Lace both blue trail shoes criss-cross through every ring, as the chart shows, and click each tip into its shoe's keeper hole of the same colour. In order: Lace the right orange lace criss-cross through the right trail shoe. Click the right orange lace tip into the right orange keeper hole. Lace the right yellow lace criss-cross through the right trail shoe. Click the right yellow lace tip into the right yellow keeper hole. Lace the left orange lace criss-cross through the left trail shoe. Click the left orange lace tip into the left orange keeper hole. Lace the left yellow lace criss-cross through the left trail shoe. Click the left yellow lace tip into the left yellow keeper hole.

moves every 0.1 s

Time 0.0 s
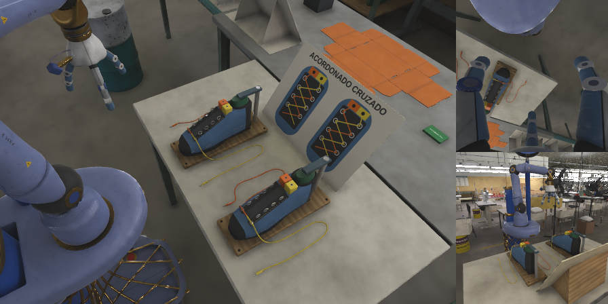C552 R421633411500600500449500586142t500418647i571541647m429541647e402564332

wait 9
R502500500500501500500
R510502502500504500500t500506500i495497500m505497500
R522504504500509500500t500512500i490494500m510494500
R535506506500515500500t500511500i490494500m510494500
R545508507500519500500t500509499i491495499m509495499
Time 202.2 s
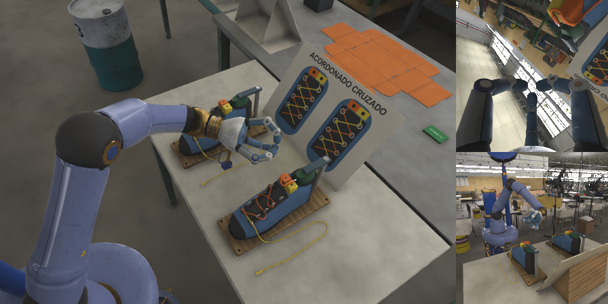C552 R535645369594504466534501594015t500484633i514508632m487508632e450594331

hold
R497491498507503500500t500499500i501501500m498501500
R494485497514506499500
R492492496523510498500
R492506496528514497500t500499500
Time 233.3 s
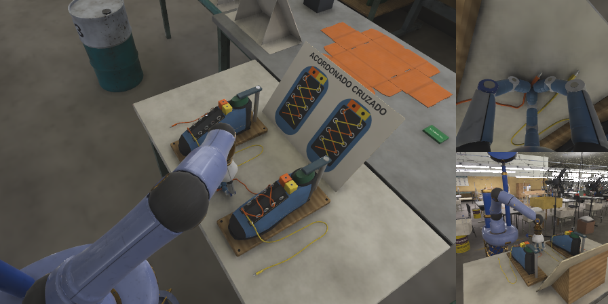C552 R500713382499600500445500583003t500488633i510506633m496503633e486610313

Ri499499499m501499499
Rt500503498i495498497m503498497
Rt500506497i493496496m505497495
Rt500506497i492496495m507496494
Rt500505497i494497496m506497495
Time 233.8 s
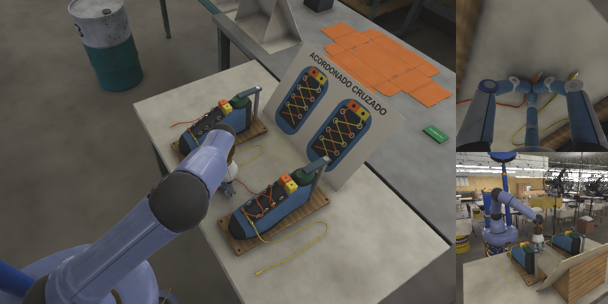C552 R500713382499600500445500583000t500489632i508505632m497502632e486610313

Rt500504498i495497497m505497496
hold
hold
R500494500i496497497m504497496
R500488500t500503498i497498498m504497497
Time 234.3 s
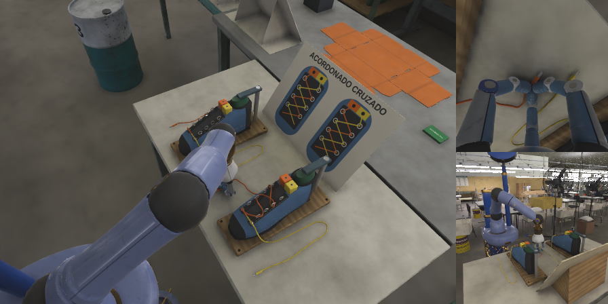C552 R500712382499600500445500583000t500489633i508505632m497502633e485610313

R500481500t500502499m503498498
R500478500i498498499
R500484500
hold
hold
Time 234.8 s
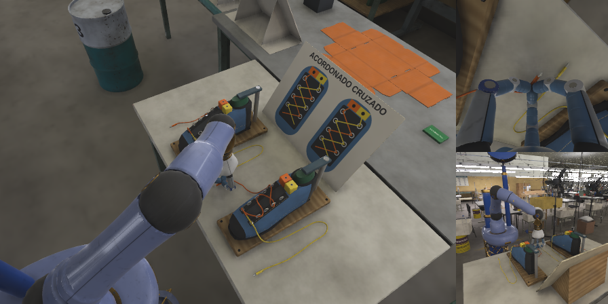C552 R500705382499600500445499583001t500489633i509505633m497502633e483606311

R500500500
R500499500
R500494500
R500488500499501499500
R502482501499503497500
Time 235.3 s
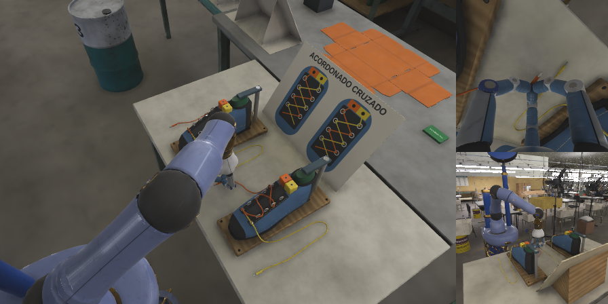C552 R500702382500600500445500584001t500489633i509505633m497502633e482605311

R504478503499507493500
R507468505498512488500
R509459507498517484500
R511453507499519480500
R514454504500519477500
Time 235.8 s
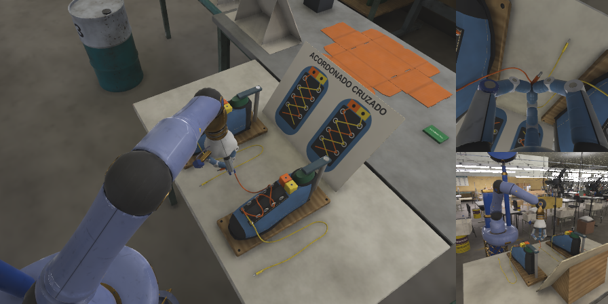C552 R505685385522598495467512594001t500489633i509505633m497502633e470596314

R520456499501519473500t500503498i497498498e471484507
R526459494502518469500e474487505
R532465487502516465500i496498498m504497497
R535470481502514462500t500504498i496498497m504497496
R537475478503512461500
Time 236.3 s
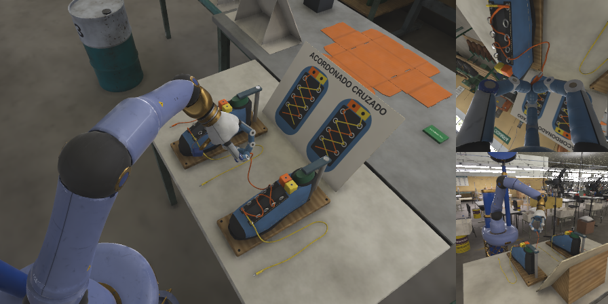C552 R520665380567572485506515599000t500489633i509505632m497502633e457589317

R538477478504510461500
R537480479504507463500
R534486480504505465500
R528498482501502470500
R521510486498500476500
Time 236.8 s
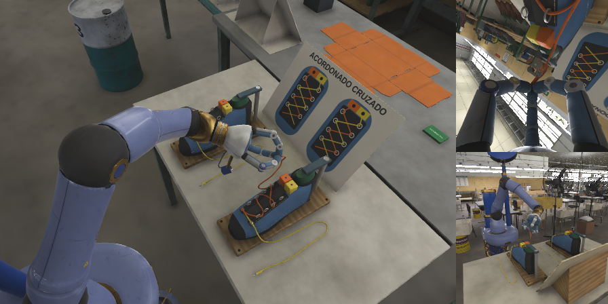C552 R539655369595522478523498597000t500490633i509505632m497502633e456592322

R516516488497500481500
R513516490497500485500e518521516
R507510494498500491500
hold
Rt500502498i497498498m503498497
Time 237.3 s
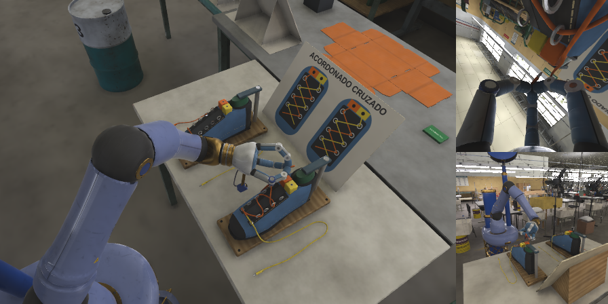C552 R545659365597500478522497597000t500490633i509505632m497502633e463599329

Rm503498498
hold
hold
R501502500
R502504500
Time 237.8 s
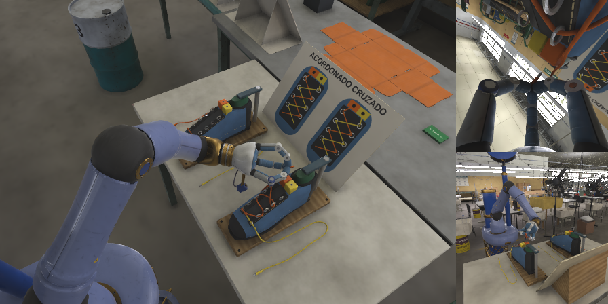C552 R545660365597500477523497597000t500489633i509505632m497502633e463599329

R503505500
R502506500
R501506500
R500506500
R500505499
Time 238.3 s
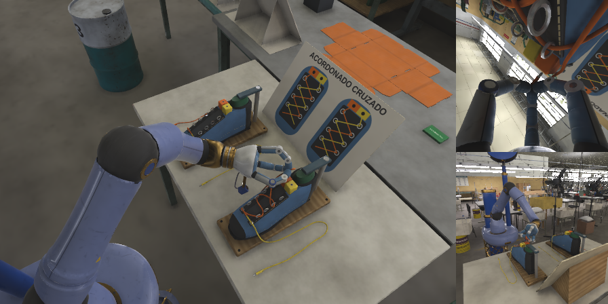C552 R546663365597500477523497597000t500489633i509505632m497502633e464601330

R500504499
R500504500
R500504500
R500500500
hold
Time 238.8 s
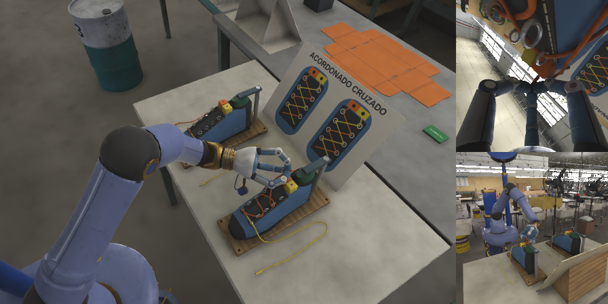C552 R545664365597501477523497597000t500489633i508506632m497502633e464602331

hold
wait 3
Rt500503498m503498497
Ri496497498m504497497
R501498499t500504498
R501496499
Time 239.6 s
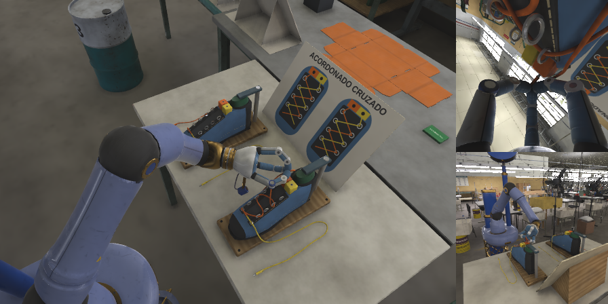C552 R546664365597501477523497597000t500489633i508505632m497502633e464602331

R501496499499500499500t500503498i497498498m504498497
Rm503498497
R500499500
hold
hold
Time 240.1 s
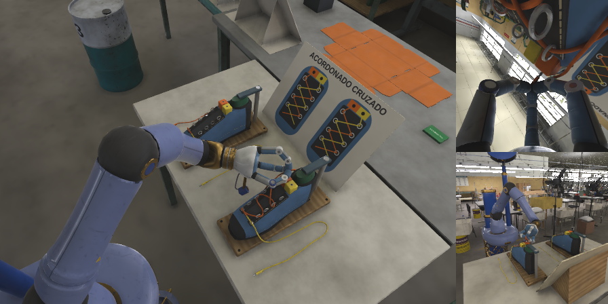C552 R546663365597500477523497597000t500490633i508505632m497502633e464601330

Rm503498498
R500500500
R501501500
R501503500
R501503500
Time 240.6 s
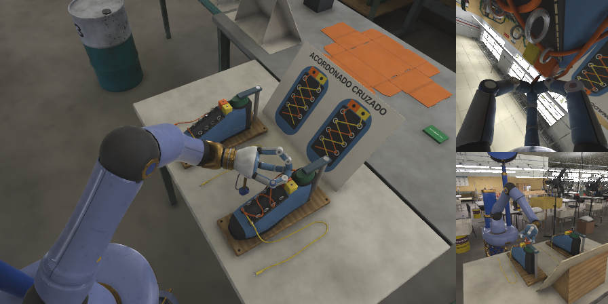C552 R546664365597499477523497597000t500490633i508505632m497502633e464602331

R501504500
R501504500
R500499500
Rm504498497
hold
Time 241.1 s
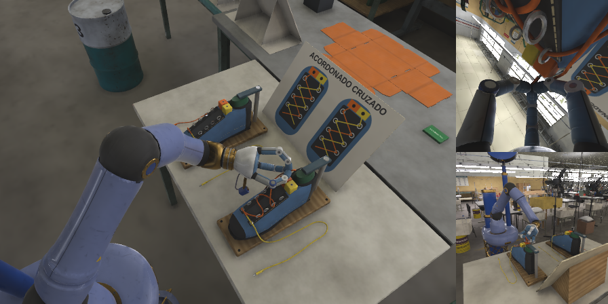C552 R546664365597500478522497597000t500490633i508506632m497502633e464602331

hold
hold
hold
R501498499m503498498
R501496499501500500500
hold
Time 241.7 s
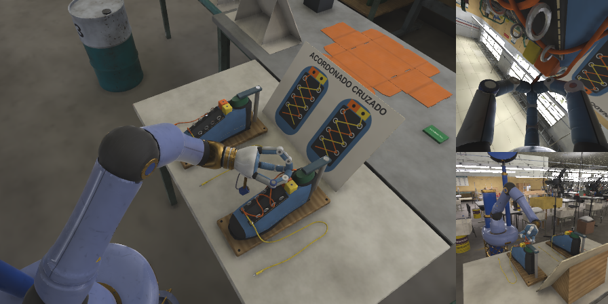C552 R546663365597500477523497597000t500490633i508505632m497502633e464601330

R500498500
hold
hold
hold
hold
hold
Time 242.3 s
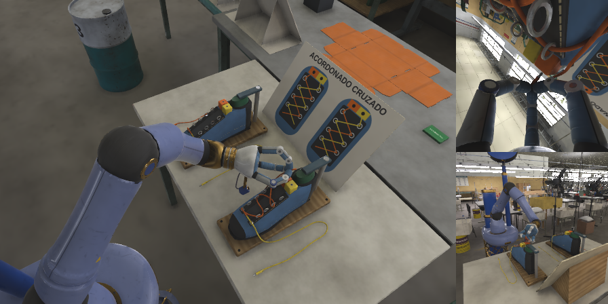C552 R546663365597500478522496597000t500490633i508505632m497502633e464601330

hold
R499501500
R497503500
R497504501
R499504500
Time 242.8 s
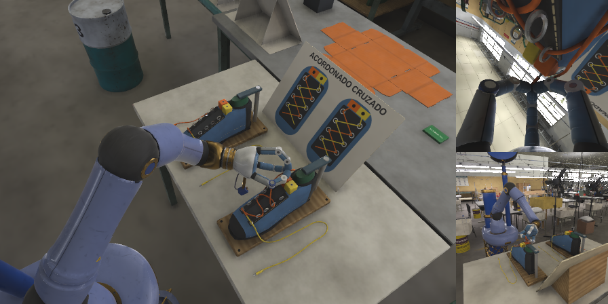C552 R545664365597500478522496597000t500489633i508505632m497502633e464602331

R500504500
R500504500
R500503500
R500499500
hold
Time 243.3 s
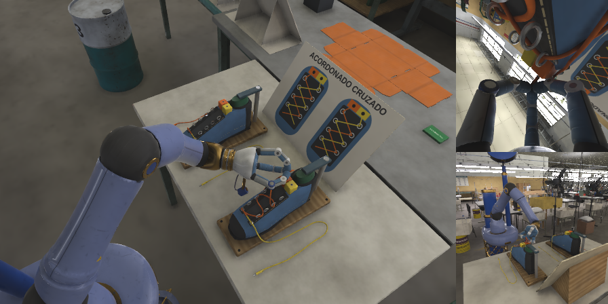C552 R545665365597500478522496597000t500489633i508506632m497502633e464602331

hold
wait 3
R500501500
R499502500499499501500
R499503501
R499503501
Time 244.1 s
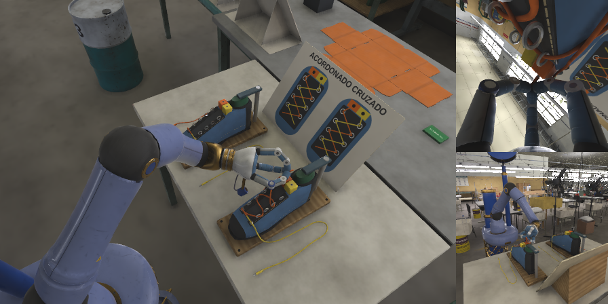C552 R545665365598500478522497598000t500489633i508505632m497502633e464602331

R499503501500500500500
hold
Rm504498497
Rt500504498i496497498m504497497
R500500500i496497497
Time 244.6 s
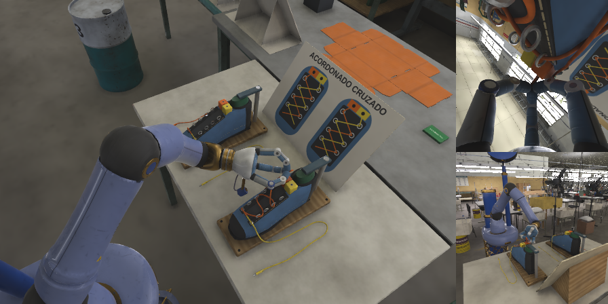C552 R545665365598500478522497598000t500489633i508505633m497502633e464602331

hold
Rm505497496
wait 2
Rt500503498i497498498m502499497
Rt500500499i500500499m497502499
Rt500498500i503501500m492504500
Rt500497499m492504500
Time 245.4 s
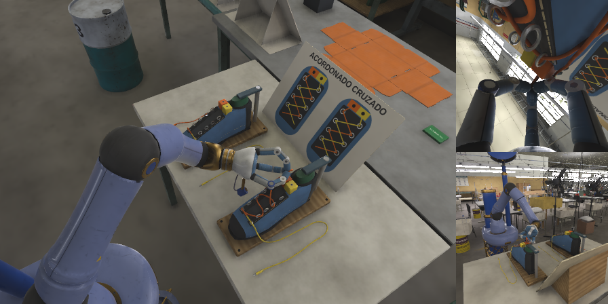C552 R545665366598500478522497598005t500488633i510506632m492504632e464602331

hold
hold
hold
hold
R497498501
R492496502501500501500t500498501i502501500m498501500
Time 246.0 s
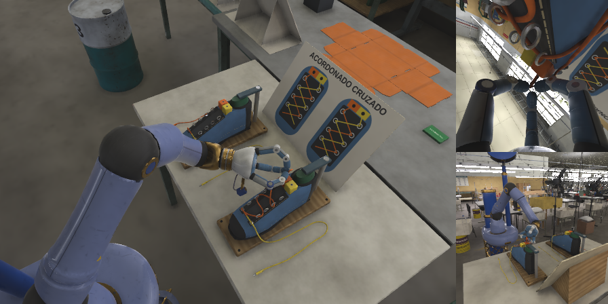C552 R544665366598500478522497598011t500486632i511506633m488507633e464602331

R490493502504502506500t500496501i504502500m497502500
R492490501509505513500
R495487501514508521500t500498500
R497485501518511527500
R498487501520512530500
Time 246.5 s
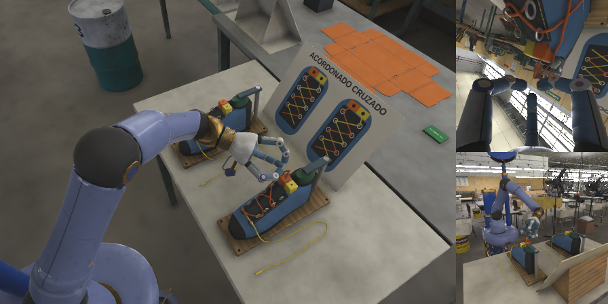C552 R540660366588537470537486592018t500483633i515508633m485508633e460594323

R500491500521511530500
R503494499521511530500
R506496498522511530500
R507499499522511530500e525507482
R508501498521512531500
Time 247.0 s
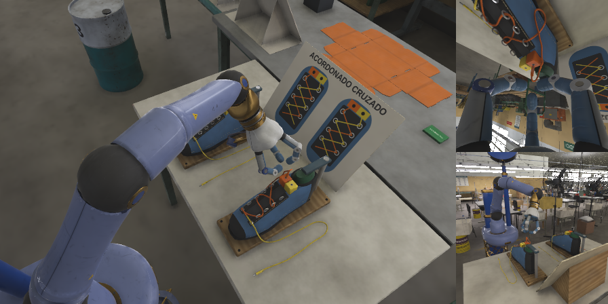C552 R541659367549585480564480575018t500483633i515508633m485509633e465592312

R508502496519513532500
R508502496518513531500
R507503497514512528500
R506503496510510523500
R504504497506506514500
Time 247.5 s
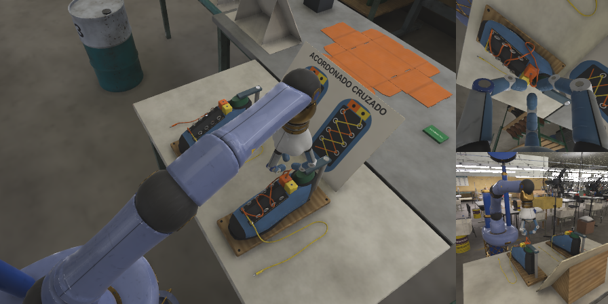C552 R543660366502600499582498557018t500483633i515508633m485509633e482605310

hold
R500501499
R500501500499500501500
hold
hold
